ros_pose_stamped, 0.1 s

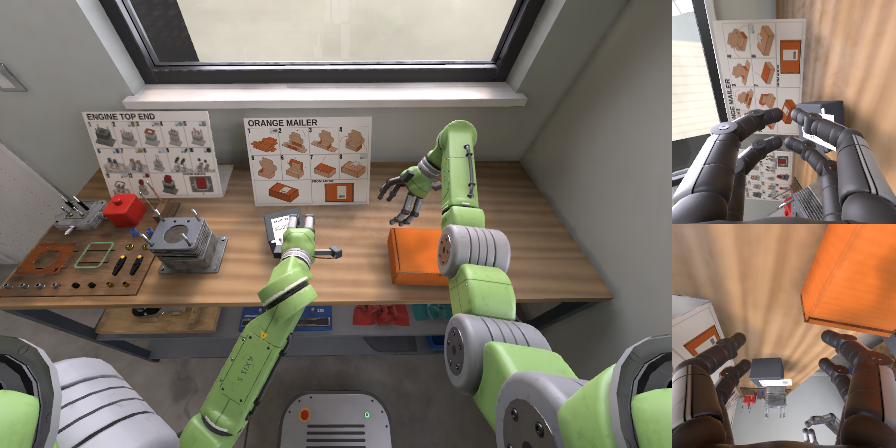R 625 -169 980, -11 49 -87, -97 -23 0, 84, tips 18 -50 147, 18 50 147, -18 50 147, -18 -49 147. L 501 78 1054, 90 0 -44, -44 1 -90, 8, tips 18 15 144, 18 -9 143, -18 -9 144, -18 9 143. Base. Head 0 52. Camera 108 -1 1567, 62 0 -79, 0 -100 0
right_pose: {position: {x: 0.6248, y: -0.1695, z: 0.9796}, orientation: {x: -0.759, y: 0.598, z: 0.202, w: 0.161}}
right_gripper: {position: 0.0840}
right_thumb: {thumb_x: 0.0180, thumb_y: -0.0501, thumb_z: 0.1467}
right_index: {index_x: 0.0184, index_y: 0.0500, index_z: 0.1469}
right_middle: {middle_x: -0.0184, middle_y: 0.0504, middle_z: 0.1469}
right_ring: {ring_x: -0.0184, ring_y: -0.0494, ring_z: 0.1469}
left_pose: {position: {x: 0.5007, y: 0.0776, z: 1.0544}, orientation: {x: -0.597, y: 0.604, z: -0.370, w: 0.377}}
left_gripper: {position: 0.0078}
left_thumb: {thumb_x: 0.0183, thumb_y: 0.0148, thumb_z: 0.1444}
left_index: {index_x: 0.0184, index_y: -0.0090, index_z: 0.1432}
left_middle: {middle_x: -0.0184, middle_y: -0.0087, middle_z: 0.1436}
left_ring: {ring_x: -0.0184, ring_y: 0.0089, ring_z: 0.1433}
base: {forward: 0.0000, left: 0.0000, turn_left: 0.000}
head: {pan: -0.002, tilt: 0.906}

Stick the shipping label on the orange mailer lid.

right_pose: {position: {x: 0.6251, y: -0.1696, z: 0.9794}, orientation: {x: -0.759, y: 0.597, z: 0.202, w: 0.161}}
right_gripper: {position: 0.0841}
right_thumb: {thumb_x: 0.0180, thumb_y: -0.0501, thumb_z: 0.1466}
right_index: {index_x: 0.0184, index_y: 0.0503, index_z: 0.1469}
right_middle: {middle_x: -0.0184, middle_y: 0.0503, middle_z: 0.1470}
right_ring: {ring_x: -0.0184, ring_y: -0.0497, ring_z: 0.1469}
left_pose: {position: {x: 0.4844, y: 0.1023, z: 1.0035}, orientation: {x: -0.635, y: 0.537, z: -0.354, w: 0.428}}
left_gripper: {position: 0.0224}
left_thumb: {thumb_x: 0.0183, thumb_y: 0.0193, thumb_z: 0.1461}
left_index: {index_x: 0.0184, index_y: -0.0193, index_z: 0.1464}
left_middle: {middle_x: -0.0184, middle_y: -0.0193, middle_z: 0.1468}
left_ring: {ring_x: -0.0184, ring_y: 0.0189, ring_z: 0.1465}
base: {forward: 0.0000, left: 0.0001, turn_left: 0.000}
